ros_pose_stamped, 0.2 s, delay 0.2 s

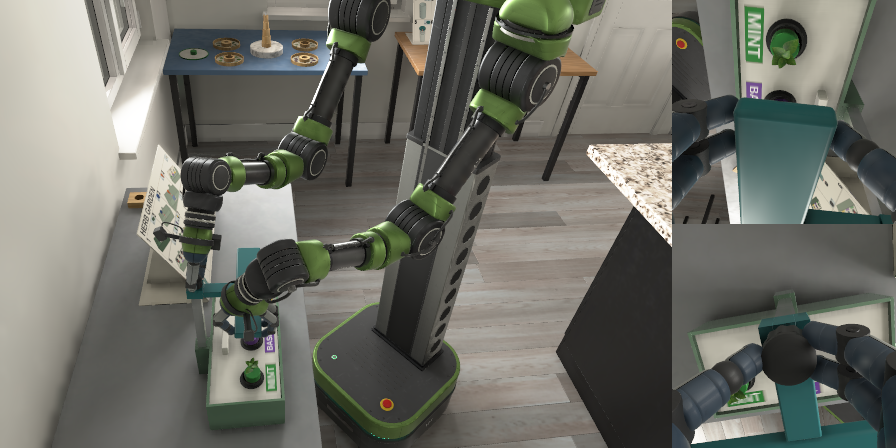R 698 -73 1100, 12 -12 -99, -66 -75 1, 21, tips 0 -19 144, 12 19 146, -12 20 146. L 675 81 1064, -13 -16 -98, 80 -60 -1, 50, tips 0 33 145, 12 -33 146, -12 -34 146. Base. Camera 1056 655 1916, -56 -52 -64, -72 70 6
right_pose: {position: {x: 0.6985, y: -0.0735, z: 1.1001}, orientation: {x: 0.932, y: -0.352, z: 0.078, w: 0.033}}
right_gripper: {position: 0.0214}
right_thumb: {thumb_x: 0.0000, thumb_y: -0.0187, thumb_z: 0.1438}
right_index: {index_x: 0.0115, index_y: 0.0193, index_z: 0.1458}
right_middle: {middle_x: -0.0115, middle_y: 0.0203, middle_z: 0.1456}
left_pose: {position: {x: 0.6748, y: 0.0811, z: 1.0641}, orientation: {x: 0.888, y: 0.447, z: -0.095, w: 0.044}}
left_gripper: {position: 0.0498}
left_thumb: {thumb_x: 0.0000, thumb_y: 0.0335, thumb_z: 0.1451}
left_index: {index_x: 0.0115, index_y: -0.0333, index_z: 0.1461}
left_middle: {middle_x: -0.0115, middle_y: -0.0336, middle_z: 0.1460}
base: {forward: 0.0000, left: 0.0000, turn_left: 0.000}

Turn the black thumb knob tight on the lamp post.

right_pose: {position: {x: 0.6979, y: -0.0716, z: 1.1021}, orientation: {x: 0.834, y: -0.545, z: 0.074, w: 0.048}}
right_gripper: {position: 0.0062}
right_thumb: {thumb_x: 0.0000, thumb_y: -0.0011, thumb_z: 0.1362}
right_index: {index_x: 0.0115, index_y: 0.0052, index_z: 0.1406}
right_middle: {middle_x: -0.0115, middle_y: 0.0065, middle_z: 0.1408}
left_pose: {position: {x: 0.6746, y: 0.0816, z: 1.0642}, orientation: {x: 0.888, y: 0.448, z: -0.093, w: 0.046}}
left_gripper: {position: 0.0348}
left_thumb: {thumb_x: 0.0000, thumb_y: 0.0202, thumb_z: 0.1421}
left_index: {index_x: 0.0115, index_y: -0.0217, index_z: 0.1433}
left_middle: {middle_x: -0.0115, middle_y: -0.0220, middle_z: 0.1442}
